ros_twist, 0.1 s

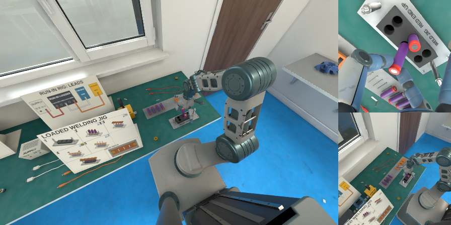R 390 -135 99, 13 1 -99, -7 100 0, 14, tips 0 -16 157, 111 0 148, 0 17 157, -116 0 145. Base. Head -23 57. Camera 4 136 767, 50 -21 -84, -39 -92 0

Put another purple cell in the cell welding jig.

twist: {linear: {x: 0.001, y: -0.003, z: -0.011}, angular: {x: 0.00, y: 0.00, z: 0.00}}
gripper: {position: 0.000}
thumb: {thumb_x: 0.000, thumb_y: 0.000, thumb_z: 0.000}
index: {index_x: 0.000, index_y: 0.000, index_z: 0.000}
middle: {middle_x: 0.000, middle_y: 0.000, middle_z: 0.000}
ring: {ring_x: 0.000, ring_y: 0.000, ring_z: 0.000}
cmd_vel: {linear: {x: 0.000, y: 0.000}, angular: {z: 0.00}}
head: {pan: 0.00, tilt: 0.00}
